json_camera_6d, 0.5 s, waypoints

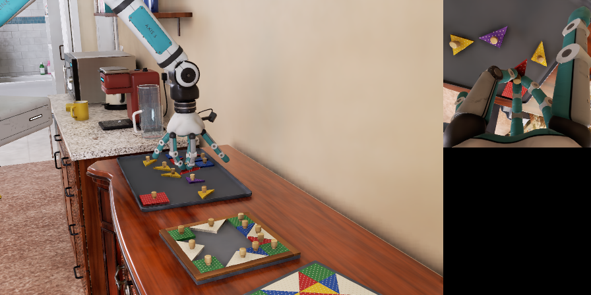R -96 44 1332, 1 96 28, -20 28 -94, 11, tips 0 -13 147, 105 -34 136, 8 11 147, -8 11 147, -104 -34 136. Camera 499, -1 -96 -28
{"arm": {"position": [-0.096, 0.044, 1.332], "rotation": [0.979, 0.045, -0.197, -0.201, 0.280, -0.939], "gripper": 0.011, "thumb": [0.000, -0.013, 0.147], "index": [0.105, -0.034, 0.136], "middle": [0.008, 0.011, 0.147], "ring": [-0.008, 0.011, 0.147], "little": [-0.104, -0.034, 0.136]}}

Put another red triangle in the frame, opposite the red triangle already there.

{"arm": {"position": [-0.079, 0.089, 1.182], "rotation": [0.778, 0.167, -0.605, -0.628, 0.225, -0.745], "gripper": 0.000, "thumb": [0.000, -0.010, 0.145], "index": [0.107, -0.035, 0.134], "middle": [0.007, 0.009, 0.145], "ring": [-0.006, 0.008, 0.145], "little": [-0.104, -0.034, 0.136]}}
